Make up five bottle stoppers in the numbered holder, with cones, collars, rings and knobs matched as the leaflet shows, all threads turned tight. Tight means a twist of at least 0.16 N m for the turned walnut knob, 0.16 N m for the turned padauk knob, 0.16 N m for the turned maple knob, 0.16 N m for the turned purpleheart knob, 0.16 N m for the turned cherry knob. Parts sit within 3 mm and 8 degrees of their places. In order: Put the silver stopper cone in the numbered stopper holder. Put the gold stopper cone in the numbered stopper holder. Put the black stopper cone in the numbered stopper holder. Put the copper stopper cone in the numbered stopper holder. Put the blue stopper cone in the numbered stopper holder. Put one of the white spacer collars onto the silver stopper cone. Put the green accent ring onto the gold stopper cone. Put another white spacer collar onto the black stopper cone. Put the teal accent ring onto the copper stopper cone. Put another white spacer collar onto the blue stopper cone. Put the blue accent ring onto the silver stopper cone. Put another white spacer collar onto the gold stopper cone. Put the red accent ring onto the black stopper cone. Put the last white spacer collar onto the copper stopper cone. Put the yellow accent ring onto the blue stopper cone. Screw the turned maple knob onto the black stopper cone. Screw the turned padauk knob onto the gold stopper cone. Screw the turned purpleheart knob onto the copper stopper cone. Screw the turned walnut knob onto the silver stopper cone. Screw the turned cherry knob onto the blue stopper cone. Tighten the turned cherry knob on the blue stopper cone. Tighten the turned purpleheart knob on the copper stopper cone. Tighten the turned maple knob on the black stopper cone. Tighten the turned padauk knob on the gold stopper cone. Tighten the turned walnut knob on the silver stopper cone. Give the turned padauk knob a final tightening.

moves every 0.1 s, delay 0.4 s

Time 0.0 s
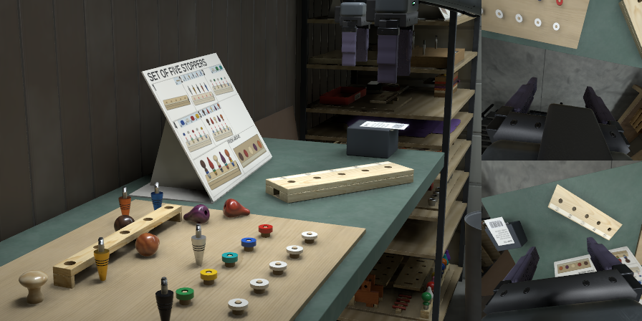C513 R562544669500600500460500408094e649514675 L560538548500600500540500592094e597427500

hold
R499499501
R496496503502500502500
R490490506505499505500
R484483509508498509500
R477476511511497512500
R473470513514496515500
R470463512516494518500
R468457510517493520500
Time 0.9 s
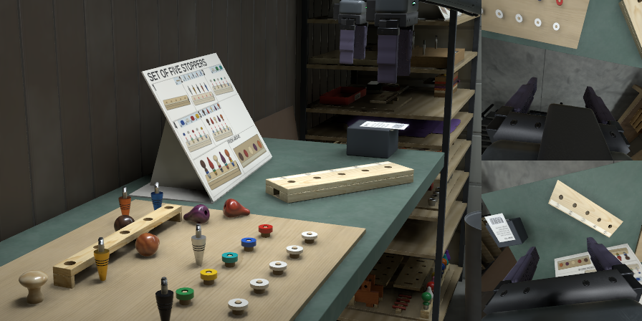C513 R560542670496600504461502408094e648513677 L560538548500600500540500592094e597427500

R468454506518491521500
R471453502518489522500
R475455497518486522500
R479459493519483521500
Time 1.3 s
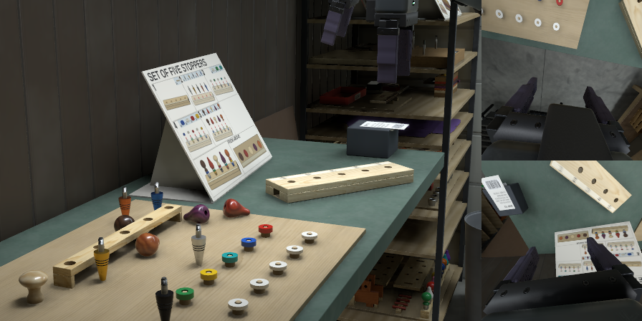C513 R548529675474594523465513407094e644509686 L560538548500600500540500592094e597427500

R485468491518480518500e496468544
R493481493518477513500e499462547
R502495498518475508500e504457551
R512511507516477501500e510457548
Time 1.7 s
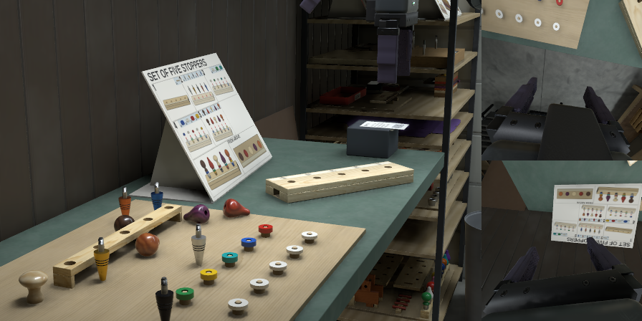C513 R534506676436566540475532408094e639497706 L560538548500600500540500592094e597427500

R522525516514479494500e515458544
R532537531512483488500e520457542
R542545545509488483500e524456539
R552547556507492479500e529457535
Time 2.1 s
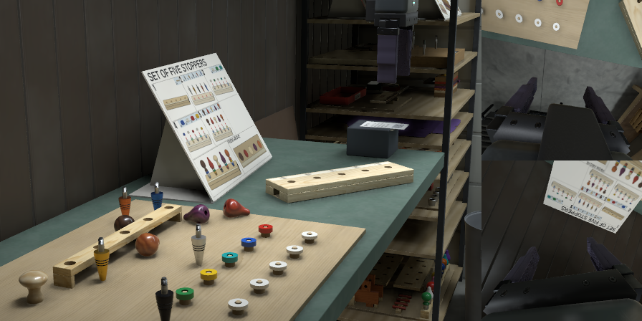C513 R532499674416544532495551414094e639483722 L559538548500600500540500592094e597427500

R564547565506496475500e534461532
R576544568504499472500e539465528
R583538562503498470500e541469524
R584530550501496470500e540475520
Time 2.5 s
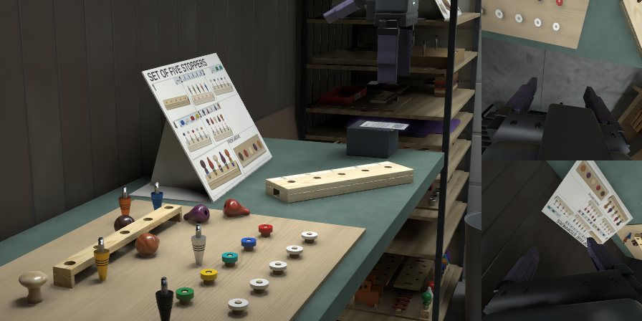C513 R546514686417553518525564428094e647464740 L560538548500600500540500592094e597427500

R581521536498496472500e537480515
R575514524496496474500e532487511
R568510516495496477500e530492508
R561507510494496480500e527493506
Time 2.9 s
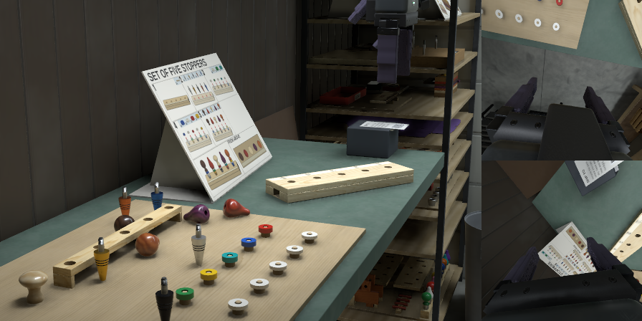C513 R578533714443580519553553434094e665448753 L559538548500600500540500592094e597427500

R553503505494497483500e522493504
R544501501494498487500e518496502
R534500500495499490500e515496502
R523499499496499493500e510499501
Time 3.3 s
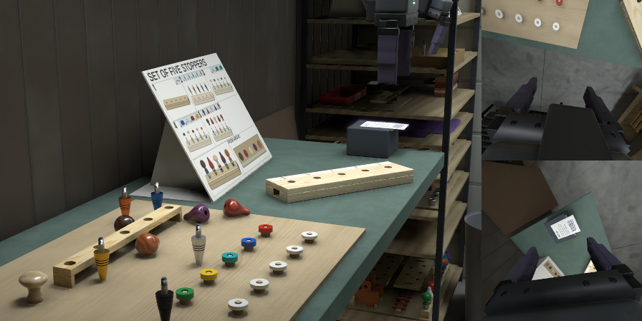C513 R612540726476596511572526436094e681442759 L560538548500600500540500592094e597427500

R512499499498499496500
R505500500
R501500500500500499500
hold
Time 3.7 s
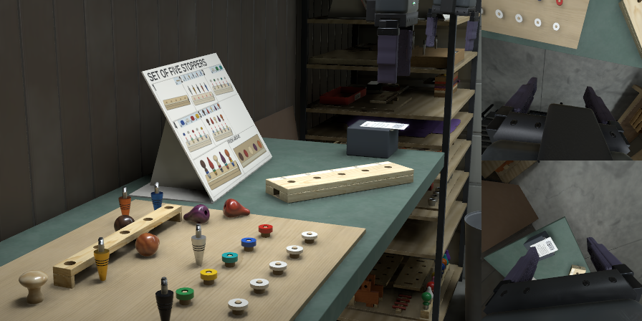C513 R632541727496600502577504437094e691440760 L560538548500600500540500592094e597427500

hold
hold
hold
L500500498
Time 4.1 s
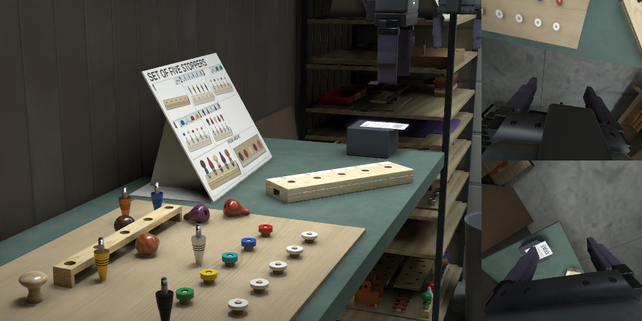C513 R635541727500600500578500437094e692440760 L560538548500600500540500592094e597427500

L500500497500499500500
L500500495
L500500494501499500500e505500496
L500501493501498500500e506500495
L500501492e507504493
L502502491501498500500e508504493
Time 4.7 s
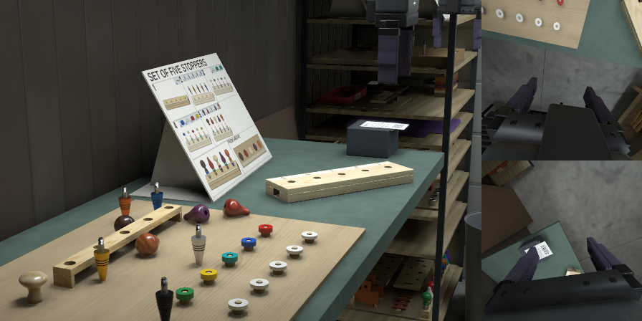C513 R635541727500600500578500437094e692440760 L560538547500600500539500592094e598428499

L502502491501498500500
R500500500 L502503492501498500500
L504505493502498500500
L505506494503498500500
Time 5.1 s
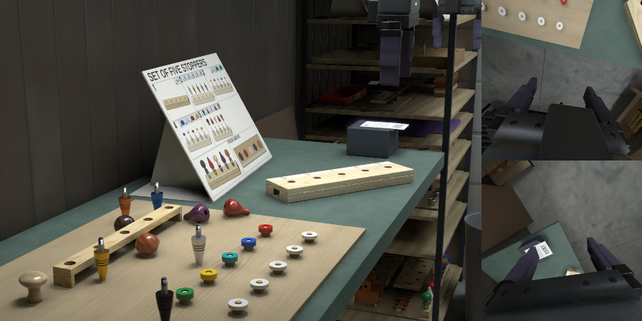C513 R635541727500600500578500437094e692440760 L559538545500600501538499593094e600429497

L505507496503498500500
L505508498503499499500e508512494
L506510501504499498500e508517493
L506511505504500498500e507520493
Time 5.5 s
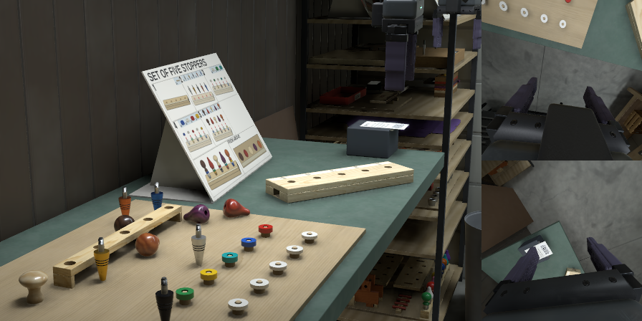C513 R635541727500600500578500437094e692440760 L561540541500600504534497594094e605432493

L506511508504501499500e506519495
L507513512505502499500e504519497
L506512516506503498500e501521499
L506513520505504498500e499524500
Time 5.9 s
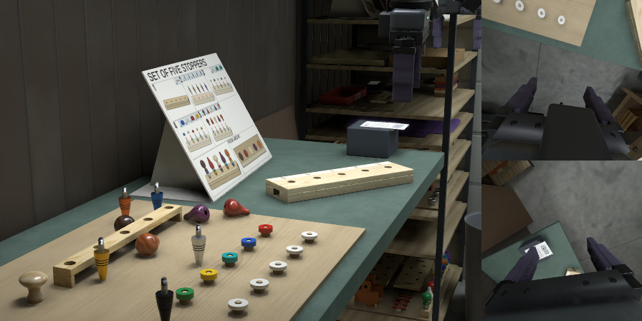C513 R635541727500600500578500437094e692440760 L563543540501600509532491594094e609438489

L507513523505505498500e496523503
L504511527506506499500
L504510529505507499500e492521507
L505509531505509499500e489521510
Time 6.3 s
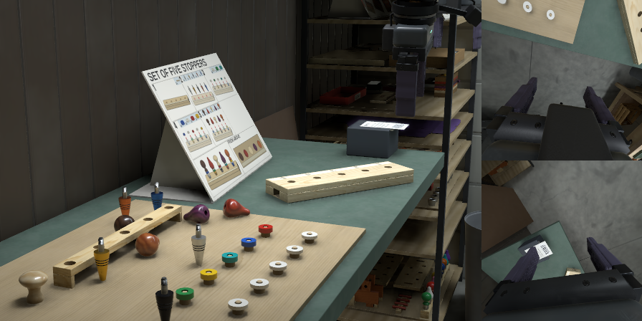C513 R635541727500600500578500437094e692440760 L566548545504599517535483592094e611447488

L502507532505510500500e486517512
L502506532504510500500e483513514
L502504532503511501500e483513515
L501502531502512501500e482510516
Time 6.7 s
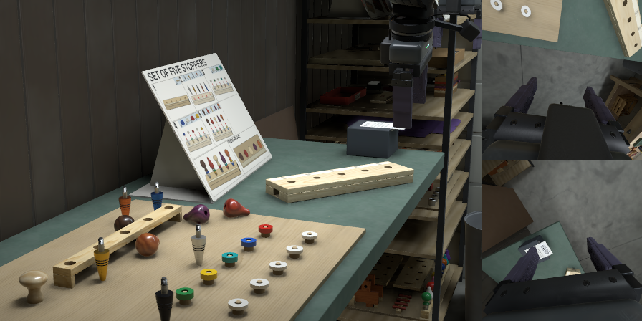C513 R635541727500600500578500437094e692440760 L569554557508597524543475587094e608457490

L501501529501513501500e480507518
L498499527501513502500e479503519
L498498524500513502500e479501520
L496497522499513503500e480497519
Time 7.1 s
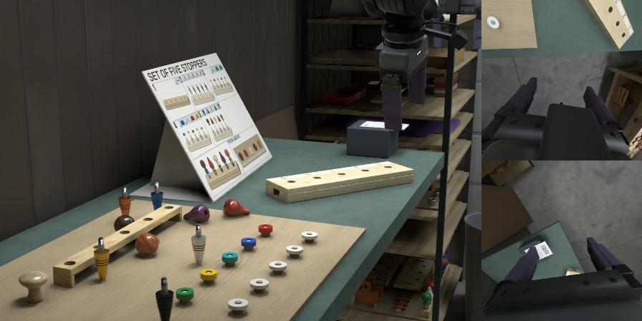C513 R635541727500600500578500437094e692440760 L569556571512595528556470577094e601464496

L495496519498512504500e480495520
L494495515497512504500e481491519
L493495512497512504500e482489519
L492494510497511504500e484489518
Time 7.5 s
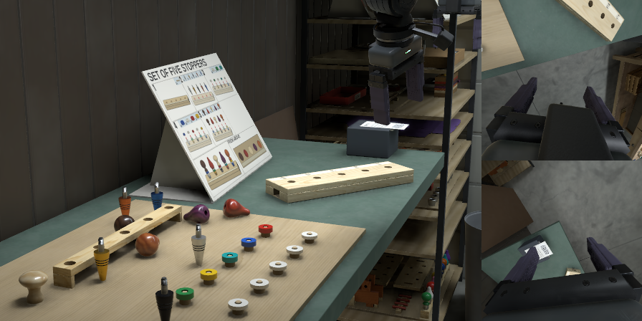C513 R635541727500600500578500437094e692440760 L569556583516595526571471564094e592466505

L491494507496510505500e486487516
L490493504495510505500e486485517
L489493502495509504500e488484515
L489493501496508504500e490484513
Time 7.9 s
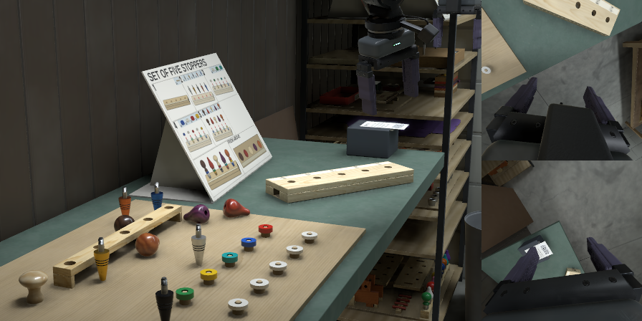C513 R635541727500600500578500437094e692440760 L567554590514597520584478550094e584462513

L489493500496507504500e492485511
L489493499496506504500e493488511
L490493498496505504500e494488510
L491493498496505504500e496488507
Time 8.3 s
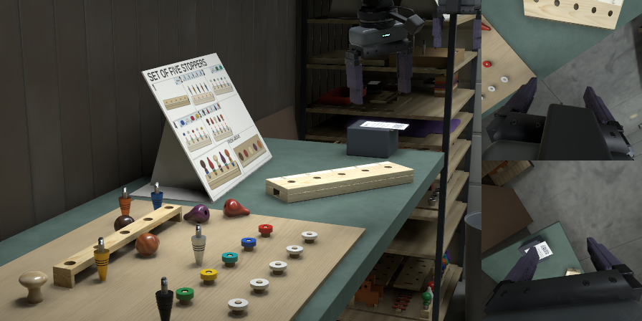C513 R635541727500600500578500437094e692440760 L562552592510599511592487538094e578456520

L492495497497504503500e495490507
L494496497497503502500e497492506
L495496499498502502500e498494504
L497498499
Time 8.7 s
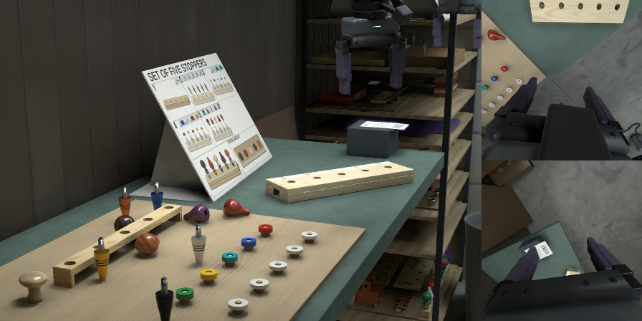C513 R635541727500600500578500437094e692439760 L557548592504600505595495529094e575450525

hold
hold
hold
hold
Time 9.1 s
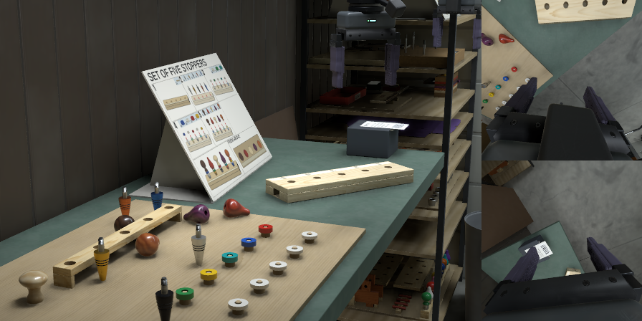C513 R635541727500600500578500437094e692440760 L554546591500600501597500525094e574446527

B505503499
B514509498
B525516498
B535522497
B542527495
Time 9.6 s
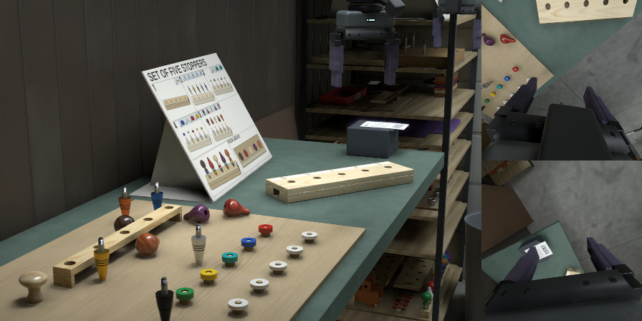C513 R635541727500600500578500437094e692440760 L554546591500600500597500525094e574446527

B548531494
B552533494
L499499500 B553534495
B551533495
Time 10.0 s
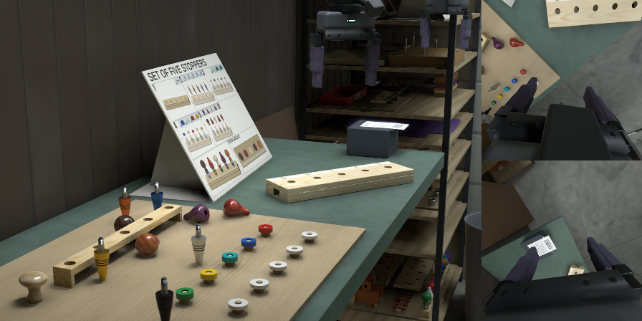C513 R625541725500600500577500437094e681440758 L543546590500600500597500524094e561446526

B547530495
B542526495
B534522496
B525516497
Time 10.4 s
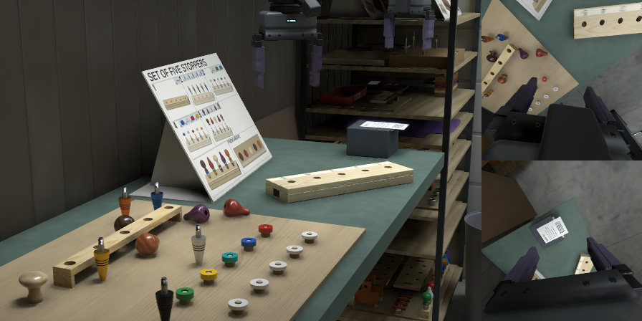C513 R600541722500600500576500435094e657440754 L515546588500600500597500522094e533446524

B515510498
hold
hold
hold
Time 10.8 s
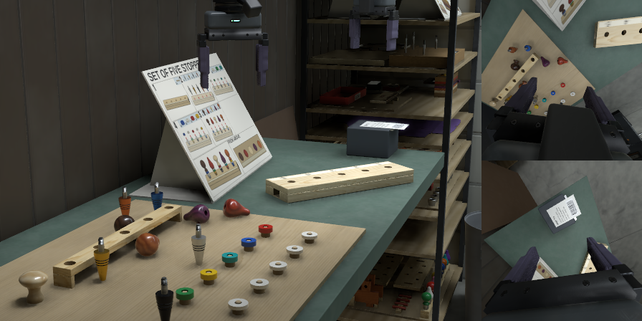C513 R579541720500600500575500434094e637440751 L493546587500600501598500521094e510446523

hold
hold
hold
R500501500 L500501500
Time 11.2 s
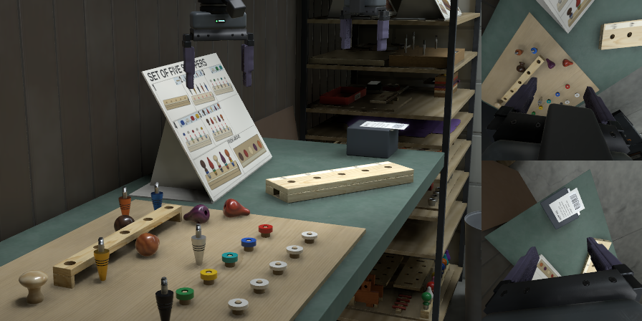C513 R575541720500600500575500434094e633440750 L488546587500600500598500520094e505446523

R500506500e500506500 L500506500e500506500
R500514500e500514500 L500514500e500514500
R501521500e500520500 L500521500e500520500
R500525500e499523500 L500525500e500523501
R500526500e499524500 L500526500e500524501
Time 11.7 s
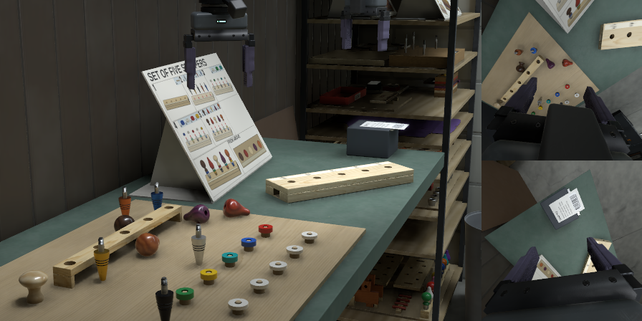C513 R575542720500600500575500434094e633440750 L488546587500600501598500521094e505446523

R500524500e499523500 L500524500e500523500
R500520500e500520500 L500519500e500520500
R500518500e500519500 L500518500e500519499
R500515500e501517500 L500516500e500517500
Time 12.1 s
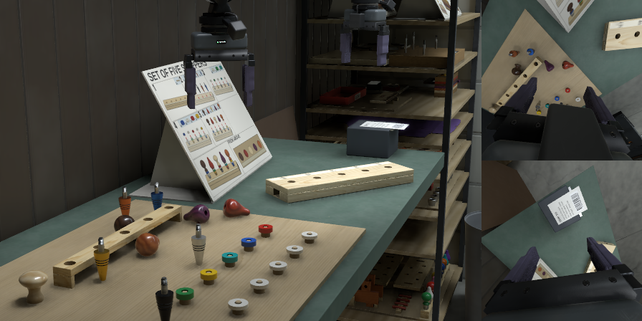C513 R575552720500600500575500434094e633448750 L488557587500600500598500521094e505454523

R500509500e502513500 L500510500e500513499
hold
hold
hold
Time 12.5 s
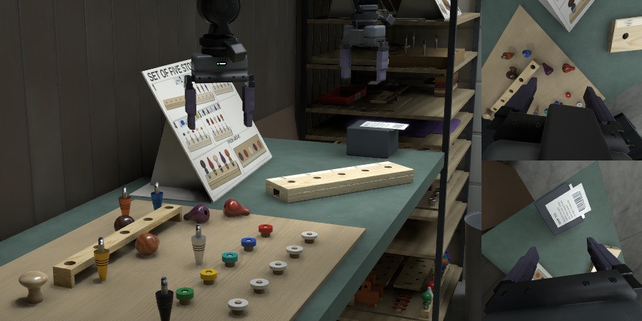C513 R575561720500600500575500434094e633457750 L488566587500600500598500521094e505464523

hold
L500499500
L500491499
L500484495
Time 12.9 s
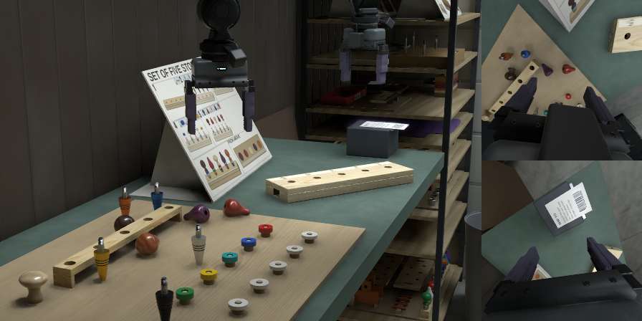C513 R575562720500600500575500434094e633461750 L488567587500600501598500520094e505467523

L498490481
L497501466500500500460
L496511456500500500460
L495516452500500500460
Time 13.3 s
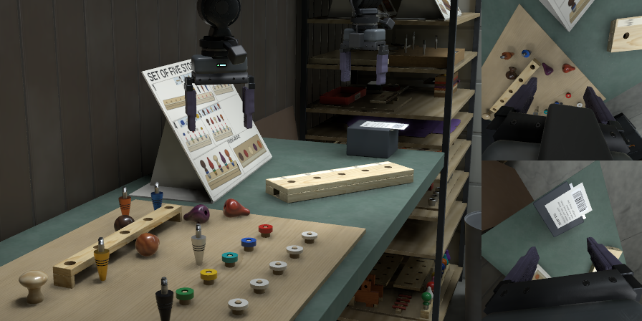C513 R575562720500600500575500434094e633461750 L488564587500600500598500520094e505466522

L495519451
L495520450500500500460
L495519451500500500463
L495519451
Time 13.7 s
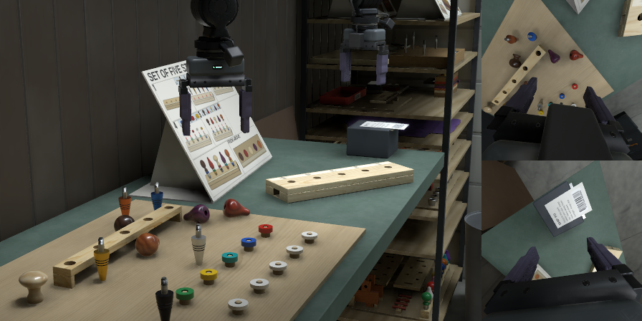C513 R575562720500600500575500434094e633461750 L487566571500600501598500520094e511466511

L495519451
L495519451499500500500
L495517456
L496516463
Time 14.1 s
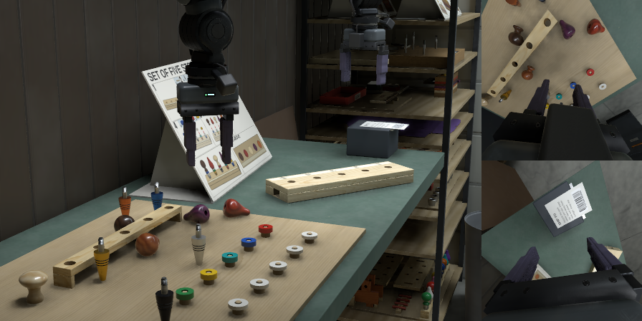C513 R575562720500600500575500434094e633461750 L484574549500600501598500520041e521470498

L498516477
L499515490
R500500501 L499510498
hold
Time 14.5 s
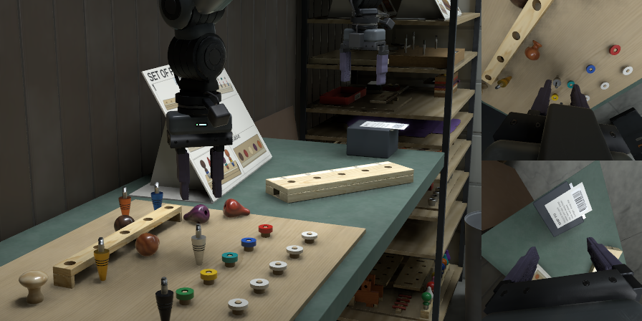C513 R575562720500600500575500434094e633461750 L482582529501600500598499520040e529471491

hold
hold
hold
hold
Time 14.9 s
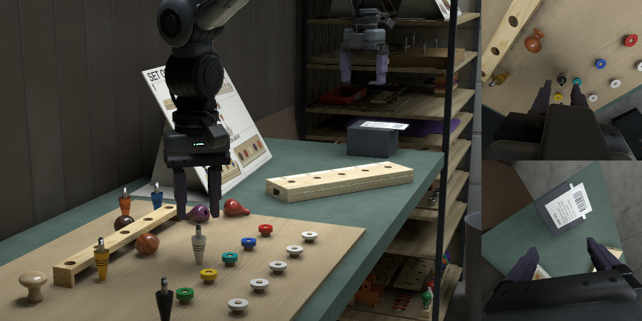C513 R575562720500600500575500434094e633461750 L481588524500600500598500520040e529473490

L500507500
L500515500500500501500
L500519500
L500520500
L500517500
L500514500
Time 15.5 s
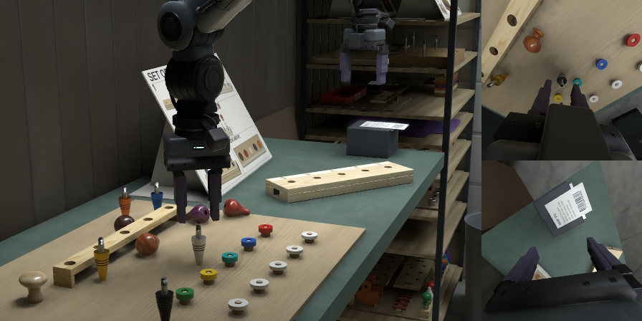C513 R575562720500600500575500434094e633461750 L481590524500600500598500520040e529473491

L500508500
hold
hold
L500500500500500500460
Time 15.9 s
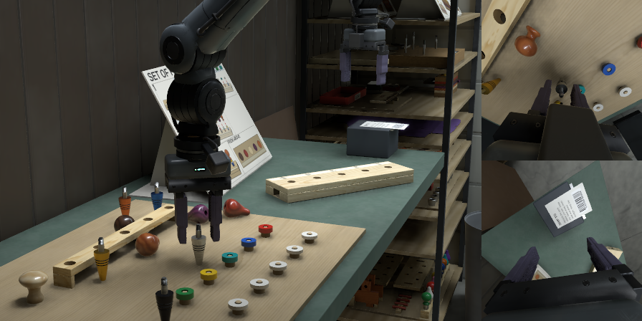C513 R575562720500600500575500434094e633461750 L481598524500600500598500520040e526476494

hold
hold
hold
hold
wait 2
